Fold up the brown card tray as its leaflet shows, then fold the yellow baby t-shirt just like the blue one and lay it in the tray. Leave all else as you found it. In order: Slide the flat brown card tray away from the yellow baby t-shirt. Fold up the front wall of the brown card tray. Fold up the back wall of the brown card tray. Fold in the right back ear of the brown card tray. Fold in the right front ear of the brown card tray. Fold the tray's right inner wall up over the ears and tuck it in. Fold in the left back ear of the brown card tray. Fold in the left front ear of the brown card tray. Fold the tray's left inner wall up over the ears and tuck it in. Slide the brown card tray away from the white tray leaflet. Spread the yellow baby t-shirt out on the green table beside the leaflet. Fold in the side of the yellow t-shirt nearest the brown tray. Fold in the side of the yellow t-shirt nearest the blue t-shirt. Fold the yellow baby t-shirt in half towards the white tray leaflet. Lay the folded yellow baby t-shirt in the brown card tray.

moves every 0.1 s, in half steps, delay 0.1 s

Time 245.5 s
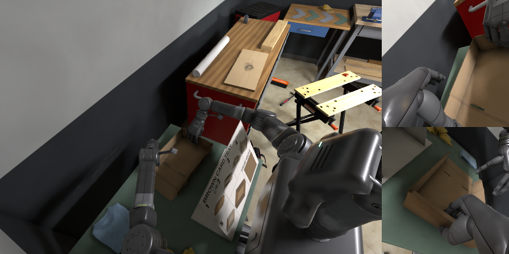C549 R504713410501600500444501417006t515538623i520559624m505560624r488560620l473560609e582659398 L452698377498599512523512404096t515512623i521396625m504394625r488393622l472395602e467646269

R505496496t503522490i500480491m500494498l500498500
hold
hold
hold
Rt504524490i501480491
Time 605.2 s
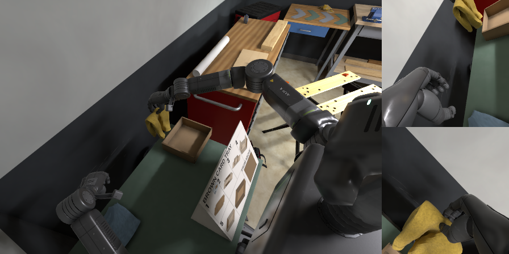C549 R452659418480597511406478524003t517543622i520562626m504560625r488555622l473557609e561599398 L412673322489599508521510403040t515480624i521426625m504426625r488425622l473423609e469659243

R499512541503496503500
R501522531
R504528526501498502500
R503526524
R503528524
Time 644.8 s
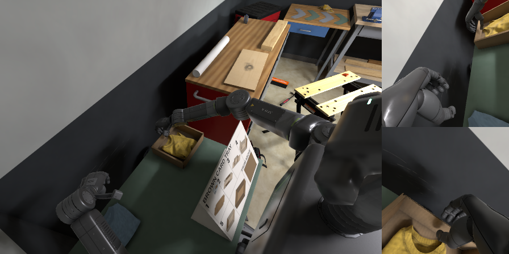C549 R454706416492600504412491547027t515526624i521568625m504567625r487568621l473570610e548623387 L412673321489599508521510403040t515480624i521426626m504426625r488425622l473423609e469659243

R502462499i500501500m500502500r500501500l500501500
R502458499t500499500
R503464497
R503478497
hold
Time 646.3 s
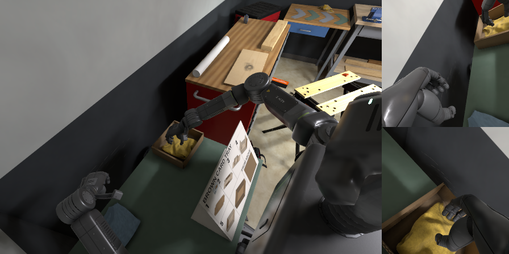C549 R478702394505600498402505519042t515519624i521576625m504576625r487576621l472578610e568612400 L412673321489599508521510403040t515480624i521426626m504426625r488425622l473423609e469659243

R514502488499496498500
hold
hold
hold
hold
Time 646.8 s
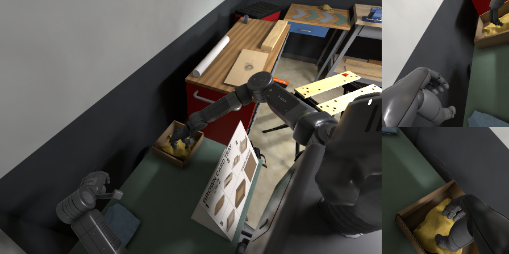C549 R481703391506600497401507515043t515518624i521576625m504576625r487577621l472578610e568612400 L412673322489599508521510403040t515480624i521426626m504426625r488425622l473423609e469659243

R502498496t500503500i500499500m500499500r500498500l500499500
R502502493t501507499i500497500m500498500
R503506492t500502500i500499500m500499500
R504506489t500505499i500497499m500498499r500497500l500497500
R504506489t500499500i500499500m500499500
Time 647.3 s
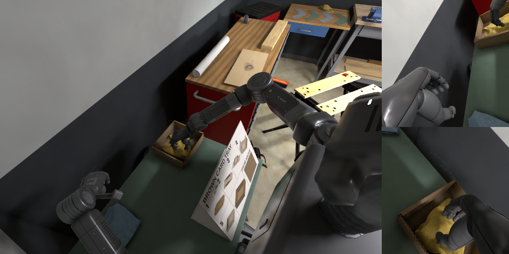C549 R481704390506600497401507515037t515522624i521574625m504575625r487575621l472577610e568613400 L412673322489599508521510403040t515480624i521426626m504426625r488425622l473423609e469659243

R504506489t500504500i500498500m500498500
R503506492t500498501
R503508495t500502500
R502508496t500498500m500499500
R502508499
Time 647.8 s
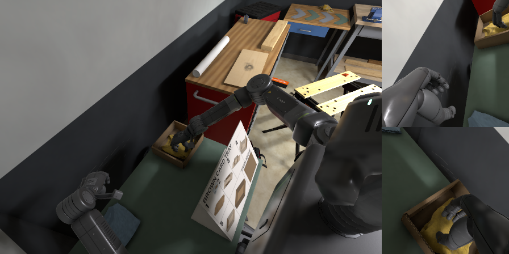C549 R482707388507600496401507515034t515524624i521572625m504573625r487573621l472575610e568615399 L412673321489599508521510403040t515480624i521426626m504426625r488425622l473423609e469659243

R502508499
R502510499
R502510499
R502508499
R502508499
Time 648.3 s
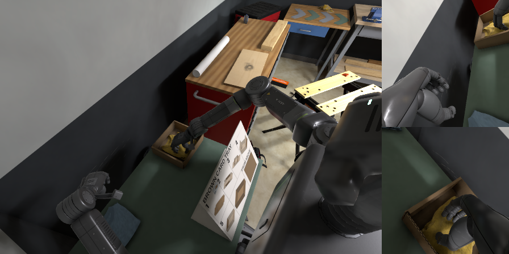C549 R482710388506600496401507515035t515522624i521572625m504572625r487573621l472575610e567617399 L412673321489599508521510403040t515480624i521426626m504426625r488425622l473423609e469659243

R502508499
R502510499
R500510497
R502510499
R502510499
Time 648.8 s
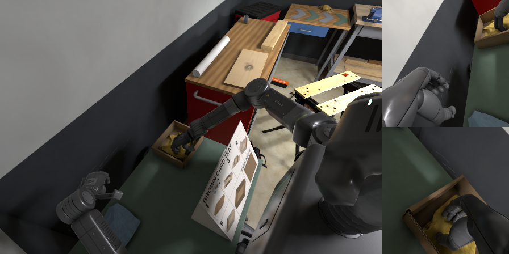C549 R482713388506600497401507515035t515522624i521572625m504572625r487572621l472575610e567618398 L412673321489599508521510403040t515480624i521426626m504426625r488425622l473423609e469659243

R502510499
R502508499
hold
R502498499t500499501i500501501m499502501
Rr500500501
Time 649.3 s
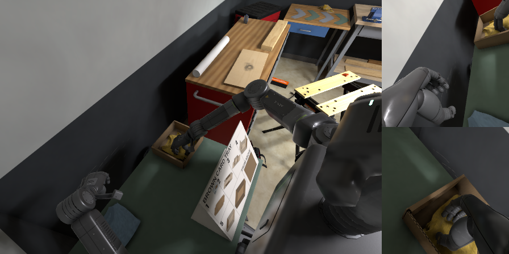C549 R481713388506600497401506515034t515522624i521571625m504571625r487572621l472575610e566619398 L412673321489599508521510403040t515480624i521426625m504426625r488425622l473423609e469659243

R504500499
Rm500502501
Ri500502500
Rt500500499m500502501
Rr500500499
Rm500502501
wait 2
Rm500503501
hold
R504498499i499501500
R504490499
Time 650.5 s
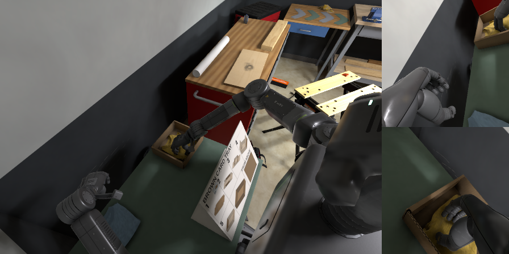C549 R482713388506600497401507515035t515522624i521572625m504572625r487572621l472575610e567619398 L412673321489599508521510403040t515480624i521426626m504426625r488425622l473423609e469659243

R502480499t500499501
R502474499
R502474499i501500500m500499500
R502474499t500501500i501499500m500498499
R499472508500502500500t500503499r500497500l500497500
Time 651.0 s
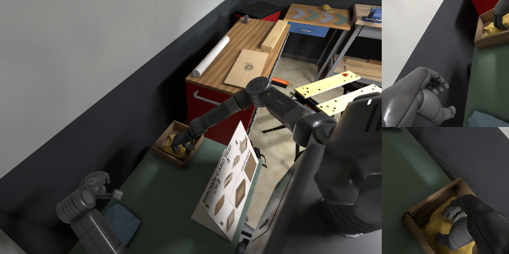C549 R482708388506600497401507515037t515521625i521573625m504574626r487572621l472575610e568616399 L412673322489599508521510403040t515480624i521426625m504426625r488425622l473423609e469659243

R497472532501504502500t500507499i500497500m500497499r500494500l500494500
R491474556501506502500t500504500i500497500m500496500r500498500l500498500
R487472567501508502500t500502500i500498500m500499500r500499500l500499500
R487472567501506502500t500499500l500499500
R489470569503506503500t500500499i500499500m500499500r500498500
